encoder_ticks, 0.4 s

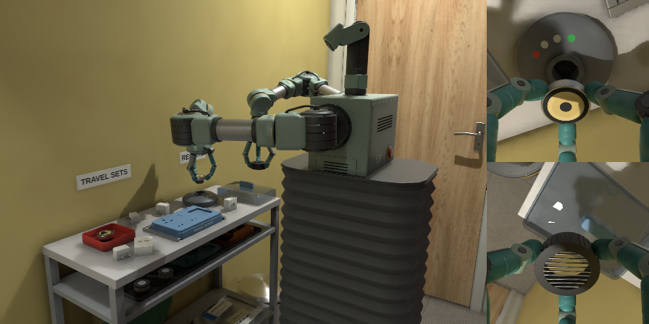R joints 110 29 -107 116 -105 91 -128, 427 -106 134, 0 0 -100, 100 7 0, 51, tips 0 -34 146, 29 16 146, -30 16 146. L joints 88 20 -84 83 -134 115 121, 565 83 104, 5 0 -100, -11 99 0, 38, tips 0 26 146, 25 -15 146, -23 -14 146. Torso joints 367. Base. Camera -373 1147 472, 56 -80 -22, -82 -57 0
3294,2382,827,3369,854,3081,590,51,0,-34,146,29,16,146,-30,16,146,3046,2278,1094,2995,526,3354,3423,38,0,26,146,25,-15,146,-23,-14,146,367,0,0,2048

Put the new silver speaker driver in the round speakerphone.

3294,2382,827,3369,854,3081,590,36,-1,-13,138,5,1,136,-5,0,134,3032,2279,1093,2998,519,3344,3430,24,0,8,138,0,1,132,0,-2,134,367,0,0,2048
